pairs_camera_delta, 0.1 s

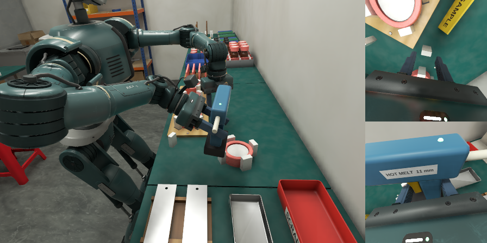R 108 14 570, 88 47 4, -24 53 -82, 57. L 132 -56 827, 8 85 51, 97 -19 16, 45. Base. Camera 513, -8 -85 -52

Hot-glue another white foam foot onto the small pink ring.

R: position x=+0 y=-1 z=+0 rotation rx=+0.1 ry=+0.0 rz=+0.0 grip=-3 | L: position x=+5 y=+3 z=-6 rotation rx=+0.0 ry=+0.5 rz=+0.2 | base forward=+0 left=+0 turn_left=+0.0
